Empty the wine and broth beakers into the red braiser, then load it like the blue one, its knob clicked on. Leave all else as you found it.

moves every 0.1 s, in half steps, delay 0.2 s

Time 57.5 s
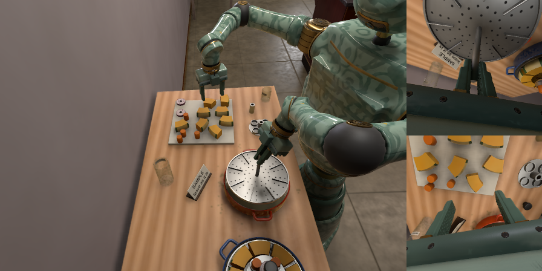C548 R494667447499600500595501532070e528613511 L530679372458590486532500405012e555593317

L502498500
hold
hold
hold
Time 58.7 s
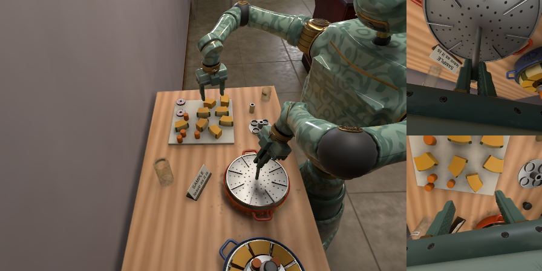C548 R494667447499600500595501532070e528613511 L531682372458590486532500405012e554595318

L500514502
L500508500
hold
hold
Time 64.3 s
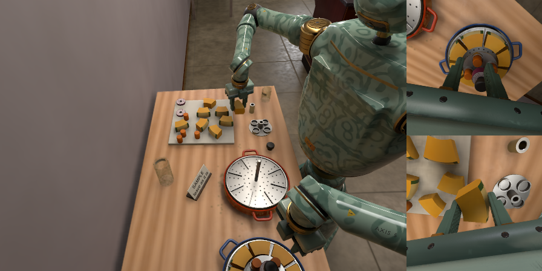C548 R524693452499600500594501534046e536622519 L540668303500600500532500405036e604601271

R536498400498478500500e426514398
R538498399498480500500
R538498399498480500500
R536498400500478500500
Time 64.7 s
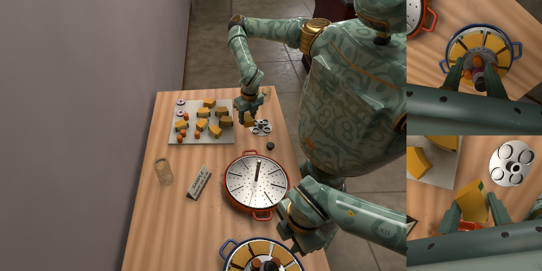C548 R531692430499600500588501548046e520626498 L540668303500600500532500405036e604601271

R536500400500478500500
R536502400498478500500
R538504401498478498500
R536506406498480498500
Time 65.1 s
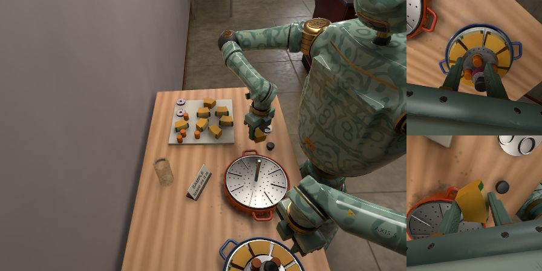C548 R539693409499600500579501561046e511629472 L540668303500600500532500405036e604601271

R529508421498482500500e502506407
R519510440498486500500e504502435
R511506468
R504502489
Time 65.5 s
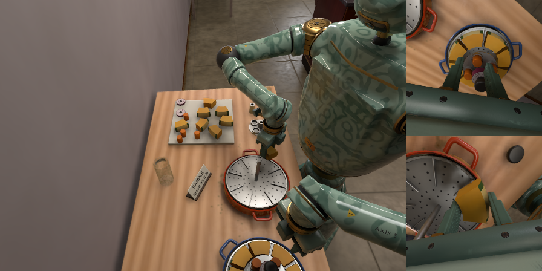C548 R545694392499600500571501571046e511631456 L540668303500600500532500405036e604601271

R500500500500500500500
hold
R500500500
R498516500
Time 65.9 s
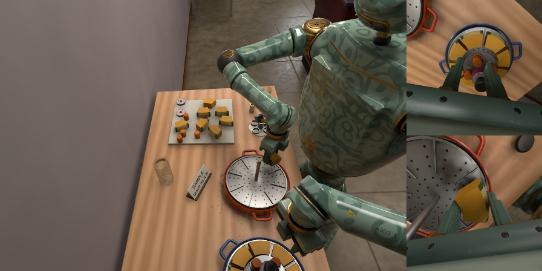C548 R546695388500600499568501573046e511631451 L540668303500600500532500405036e604601271

R496534501
R496538501
R500532500
R502524500
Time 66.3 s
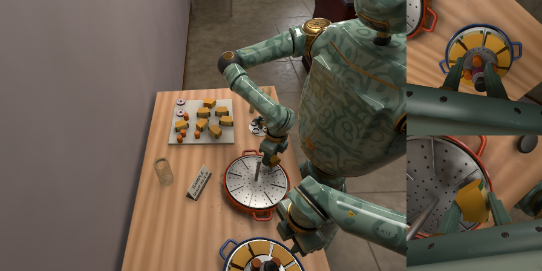C548 R545700388500600500568501573046e512635451 L540668303500600500532500405036e604601271

R500518500
R500510502
hold
hold
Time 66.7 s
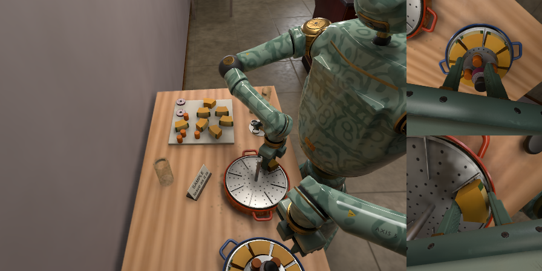C548 R545705388500600499568501573046e513637451 L540668303500600500532500405036e604601271

hold
R500498500500500500512
R500496500
hold
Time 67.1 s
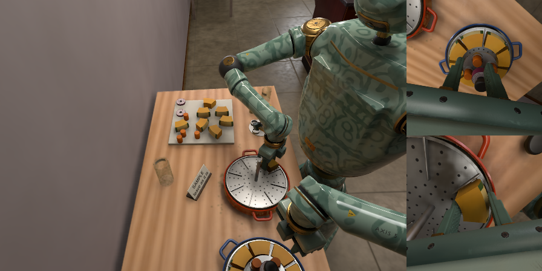C548 R545705388499600499568501573046e513637451 L540668303500600500532500405036e604601271

R502492500
R502474500
R500454502
R492448513500496500500
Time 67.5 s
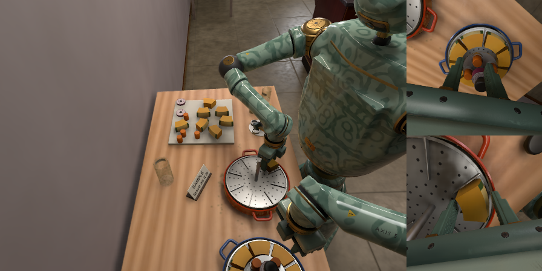C548 R545704388499600499568501573058e513637451 L540668303500600500532500405036e604601271

R484454529500490500504
R470470557502484500500
R458484581502482500500
R449496594500480500500
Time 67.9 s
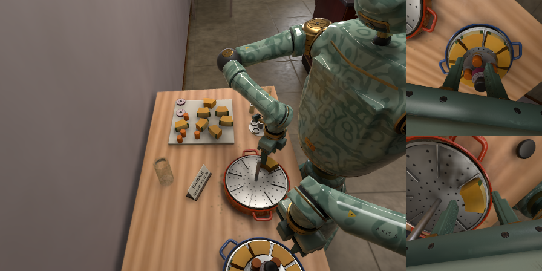C548 R544695390499600499566501575062e511630455 L540668303500600500532500405036e604601271

R450502596500478498500
R449504594502478500500
R449506594502480500500
R449506594502480500500
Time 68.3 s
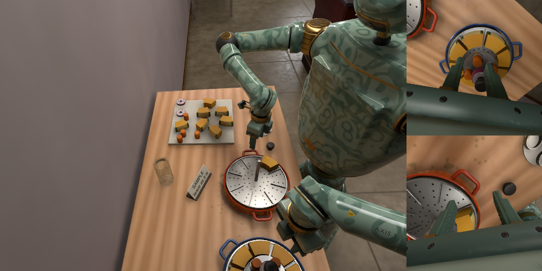C548 R533693411500600499552501585062e513624483 L540668303500600500532500405036e604601271

R450508596500478500500
R450510596500478502500e550478590
R450512596502480502500
R449514593502480500500
